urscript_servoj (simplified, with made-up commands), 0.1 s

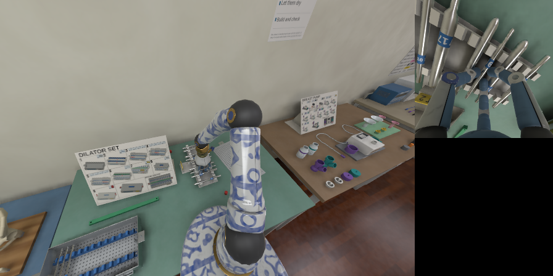R joints 25 40 28 114 -33 34 -155, 477 -17 32, -1 0 -100, -100 -1 1, 15, tips 0 -15 147, 14 8 147, -14 8 147. Torso joints 579. Base. Camera 17 123 768, 67 -25 -70, -34 -94 0
servoj([0.4370, 0.6982, 0.4855, 1.9983, -0.5700, 0.5865, -2.7114])
rq_move(228)
set_thumb([0.000, -0.015, 0.147])
set_index([0.014, 0.008, 0.147])
set_middle([-0.014, 0.008, 0.147])
set_torso([0.579])
set_base([0.000, 0.000, 0.0000])

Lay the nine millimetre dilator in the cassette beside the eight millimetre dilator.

servoj([0.4294, 0.7074, 0.4765, 1.9978, -0.5784, 0.5751, -2.7031])
rq_move(226)
set_thumb([0.000, -0.016, 0.147])
set_index([0.014, 0.009, 0.147])
